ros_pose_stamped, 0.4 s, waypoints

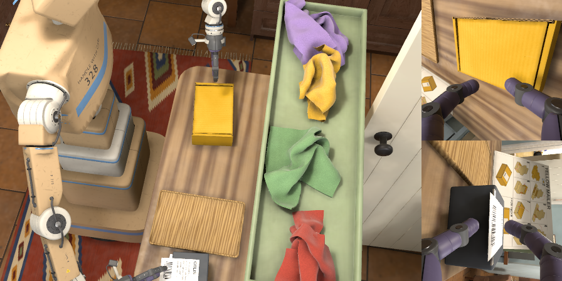R 397 -571 77, 81 55 -21, 24 2 97, 29, tips 0 -23 146, 0 22 146. L 468 94 168, 11 -56 -82, -16 80 -57, 29, tips 0 23 146, 0 -22 147. Base. Camera 584 -960 1646, -6 48 -88, 99 14 1
right_pose: {position: {x: 0.3974, y: -0.5708, z: 0.0773}, orientation: {x: 0.404, y: 0.664, z: 0.572, w: 0.262}}
right_gripper: {position: 0.0289}
right_thumb: {thumb_x: 0.0000, thumb_y: -0.0231, thumb_z: 0.1457}
right_index: {index_x: 0.0000, index_y: 0.0224, index_z: 0.1463}
left_pose: {position: {x: 0.4677, y: 0.0938, z: 0.1677}, orientation: {x: -0.092, y: 0.950, z: -0.299, w: 0.027}}
left_gripper: {position: 0.0292}
left_thumb: {thumb_x: 0.0000, thumb_y: 0.0233, thumb_z: 0.1463}
left_index: {index_x: 0.0000, index_y: -0.0224, index_z: 0.1466}
base: {forward: 0.0000, left: 0.0000, turn_left: 0.000}

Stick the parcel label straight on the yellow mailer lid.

right_pose: {position: {x: 0.3985, y: -0.5721, z: 0.0764}, orientation: {x: 0.407, y: 0.665, z: 0.569, w: 0.263}}
right_gripper: {position: 0.0277}
right_thumb: {thumb_x: 0.0000, thumb_y: -0.0215, thumb_z: 0.1457}
right_index: {index_x: 0.0000, index_y: 0.0209, index_z: 0.1462}
left_pose: {position: {x: 0.4673, y: 0.0937, z: 0.1678}, orientation: {x: -0.092, y: 0.950, z: -0.299, w: 0.027}}
left_gripper: {position: 0.0296}
left_thumb: {thumb_x: 0.0000, thumb_y: 0.0240, thumb_z: 0.1465}
left_index: {index_x: 0.0000, index_y: -0.0228, index_z: 0.1467}
